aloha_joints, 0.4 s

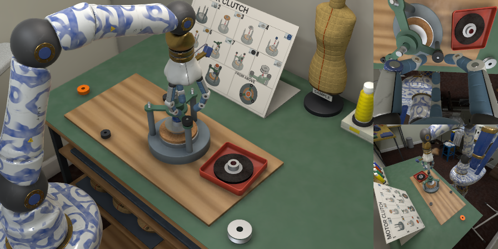R joints 1 14 -10 93 3 73 105, 493 -73 994, 1 0 -100, -45 -89 0, 38, tips 0 -27 147, 24 13 146, -23 14 147. Torso joints 426. Base. Camera -227 -881 1872, 50 56 -66, 71 -70 -5
[0.022, 0.250, -0.180, 1.618, 0.050, 1.273, 1.832, 0.27, 0.000, -0.027, 0.147, 0.024, 0.013, 0.146, -0.023, 0.014, 0.147, 0.426, 0.000, 0.000, 0.000]

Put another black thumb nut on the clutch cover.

[-0.039, 0.339, -0.072, 1.392, 0.028, 1.406, 1.541, 0.27, 0.000, -0.028, 0.146, 0.024, 0.013, 0.146, -0.023, 0.014, 0.147, 0.426, 0.000, 0.000, 0.000]
